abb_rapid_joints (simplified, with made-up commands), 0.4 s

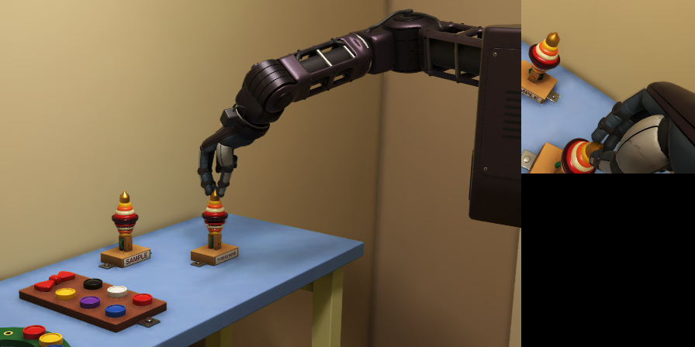R joints 98 30 -108 98 56 -69 92, 576 -69 118, 2 5 -100, 98 -21 1, 5, tips 12 31 104, 20 48 105, 5 49 105, -8 34 55, -17 33 50. Torso joints 527. Camera -171 938 424, 54 -82 -22, -83 -55 2
MoveAbsJ [97.7,29.8,-107.5,98.4,56.0,-69.4,92.0], v10, fine, tool0;
g_MoveTo 5.4;
Set_thumb [12.3,30.6,104.2];
Set_index [20.4,48.4,105.3];
Set_middle [5.3,48.8,105.2];
Set_ring [-7.9,33.7,55.2];
Set_little [-17.4,32.8,50.0];
Set_torso [527.1];

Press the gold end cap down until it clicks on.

MoveAbsJ [97.0,29.6,-107.8,97.9,55.6,-68.9,91.9], v10, fine, tool0;
g_MoveTo 0.0;
Set_thumb [14.1,38.8,102.1];
Set_index [19.3,43.3,104.3];
Set_middle [5.3,44.6,103.0];
Set_ring [-8.5,34.3,52.4];
Set_little [-17.6,33.8,46.9];
